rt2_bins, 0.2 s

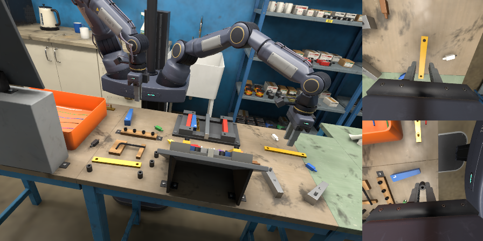R 345 46 86, -1 0 -100, -100 2 1, 14. L 458 662 63, 0 0 -100, -100 4 0, 33. Base. Camera 1128 301 487, -85 -6 -52, -13 99 10

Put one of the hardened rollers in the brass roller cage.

0 130 174 128 129 127 134 254 128 128 125 128 128 128 178 128 128 128
